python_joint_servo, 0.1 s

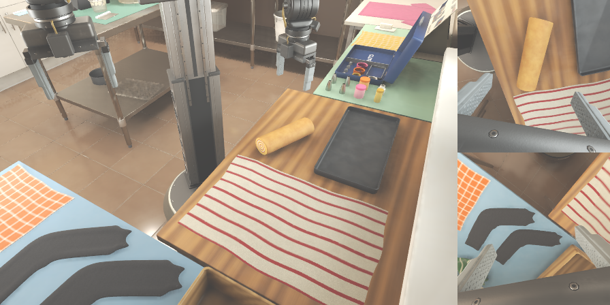R joints 117 45 -121 111 -73 14 153, 490 -339 1204, 0 0 -100, 0 100 0, 110. L joints 92 29 -118 132 -68 -17 112, 364 211 1049, 0 0 -100, 97 23 0, 110. Torso joints 944. Base. Camera 1096 -227 1482, -72 22 -65, 32 95 -4
right.servo_j([2.043, 0.785, -2.106, 1.942, -1.276, 0.238, 2.674])
right.gripper.move(0.110)
left.servo_j([1.597, 0.510, -2.059, 2.297, -1.189, -0.290, 1.953])
left.gripper.move(0.110)
torso.move(0.944)
base.move(0.000, 0.000, 0.000)

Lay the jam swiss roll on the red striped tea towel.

right.servo_j([2.051, 0.784, -2.104, 1.940, -1.281, 0.247, 2.673])
left.servo_j([1.612, 0.510, -2.057, 2.306, -1.191, -0.278, 1.961])
torso.move(0.922)
